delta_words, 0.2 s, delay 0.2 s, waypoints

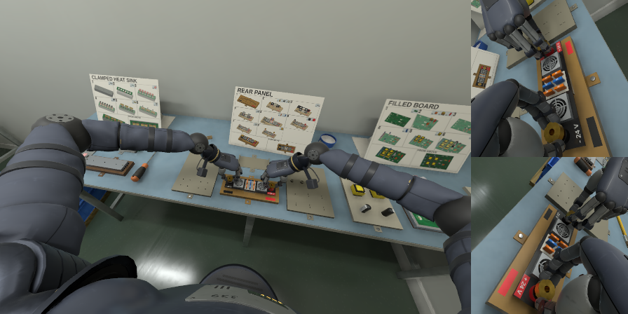R 152 563 336, 0 100 0, -99 0 16, 19, tips 14 29 124, 23 63 125, 6 64 125, -10 42 57, -22 41 51. L -24 564 370, -1 100 0, -100 -1 -6, 19, tips 16 -30 124, 24 -63 125, 6 -64 125, -10 -41 57, -22 -42 51. Base. Camera 1427, 0 76 66, 100 0 0

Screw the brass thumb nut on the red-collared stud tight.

R down 2 cw 31 close 14t501510497i499496499m500494498r499501499l501499501 L cw 32 close 15t500486496i499506498m501506498r499499499l500500500
